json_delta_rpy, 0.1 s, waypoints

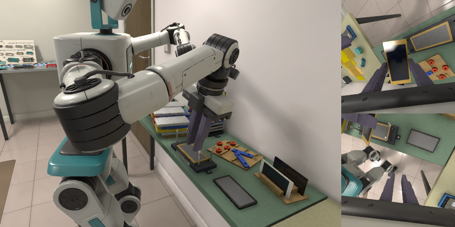R 336 -300 196, -12 20 -97, 49 -84 -24, 20. L 408 -124 182, 24 -47 -85, 1 88 -48, 64. Base. Camera 215 -836 500, 9 92 -37, 100 -9 2

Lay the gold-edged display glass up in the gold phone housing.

{"right": {"position": {"x": -30.6, "y": -30.2, "z": -16.7}, "rotation": {"roll": -9.9, "pitch": -5.6, "yaw": 0.5}}, "left": {"position": {"x": -5.3, "y": 13.1, "z": -8.2}, "rotation": {"roll": 10.0, "pitch": -1.2, "yaw": -13.6}, "grip": 0.49}, "base": {"forward": 0.0, "left": 0.1, "turn_left": 0.0}}
